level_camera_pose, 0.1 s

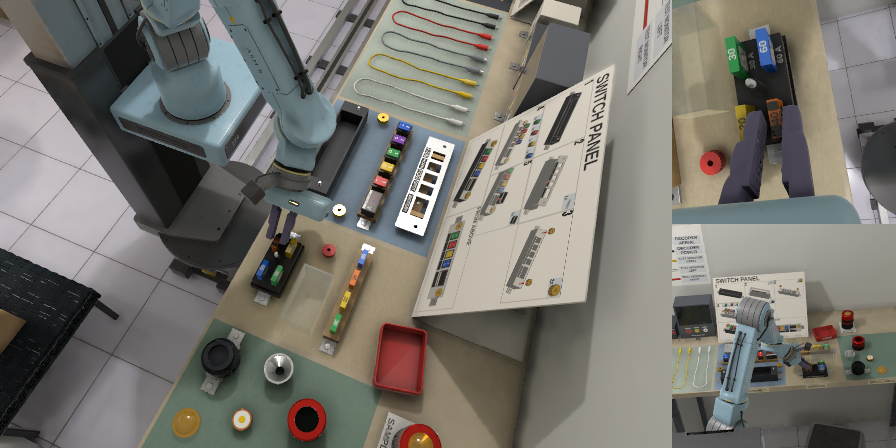R -76 655 341, -26 73 -64, -92 1 38, 14. Camera 715, 4 88 48, 100 -4 0
R481664335474573436408501538014

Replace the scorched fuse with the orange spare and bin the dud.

R481666334474573436408501538014
